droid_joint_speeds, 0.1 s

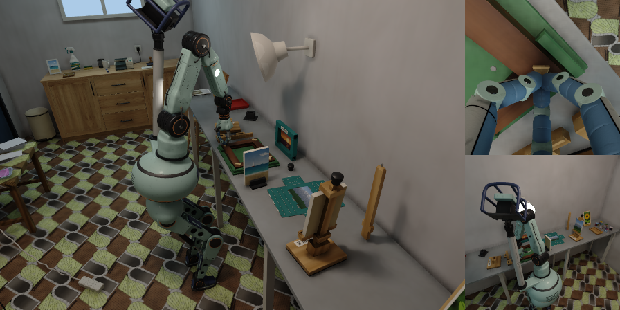R joints -23 10 141 -11 21 -70, 254 119 854, 0 0 -100, -23 97 0, 0, tips 0 -8 147, 4 3 147, -7 3 147. Torso joints 233. Base. Camera -174 -1379 1655, 26 83 -49, 95 -32 -4

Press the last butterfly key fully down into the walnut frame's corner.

[0.00, 0.11, 0.00, -0.07, -0.10, 0.07, 0.89, 0.000, 0.081, -0.063, -0.100, -0.060, -0.102, 0.091, -0.060, -0.092, -0.001, 0.000, 0.000, 0.00]
